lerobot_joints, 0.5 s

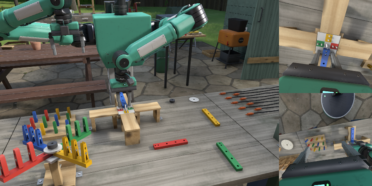R joints 117 66 -83 129 -61 106 -113, 383 -291 321, 0 1 -100, 0 100 1, 110. L joints 108 4 -115 97 -73 66 -95, 507 -76 90, 0 0 -100, 0 -100 0, 36. Torso joints 570. Base. Camera 1353 -202 566, -87 21 -44, 24 97 -1
{"right_j1.pos": 117.4, "right_j2.pos": 66.3, "right_j3.pos": -83.5, "right_j4.pos": 128.7, "right_j5.pos": -60.6, "right_j6.pos": 106.5, "right_j7.pos": -112.5, "right_grip.pos": 100, "left_j1.pos": 108.3, "left_j2.pos": 4.3, "left_j3.pos": -114.9, "left_j4.pos": 96.9, "left_j5.pos": -73.4, "left_j6.pos": 65.6, "left_j7.pos": -95.0, "left_grip.pos": 33, "t1.pos": 570.1, "forward.pos": 0.0, "left.pos": 0.0, "turn_left.pos": 0.0}

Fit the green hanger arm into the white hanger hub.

{"right_j1.pos": 117.4, "right_j2.pos": 66.2, "right_j3.pos": -83.5, "right_j4.pos": 128.6, "right_j5.pos": -60.6, "right_j6.pos": 106.4, "right_j7.pos": -112.5, "right_grip.pos": 100, "left_j1.pos": 110.4, "left_j2.pos": 8.0, "left_j3.pos": -113.2, "left_j4.pos": 96.2, "left_j5.pos": -71.0, "left_j6.pos": 68.8, "left_j7.pos": -99.5, "left_grip.pos": 33, "t1.pos": 570.3, "forward.pos": 0.0, "left.pos": 0.0, "turn_left.pos": 0.0}
